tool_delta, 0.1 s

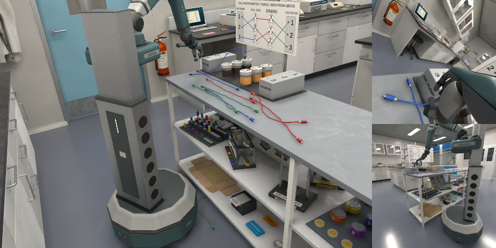R 47 527 2028, 13 99 10, 53 -16 83, 10, tips 18 30 106, 17 65 108, 6 44 74. Base. Camera 1437, -4 44 90, 100 8 0

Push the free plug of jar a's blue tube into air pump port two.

R535492517505491477499t501500500i500500500m500500500 B500500500
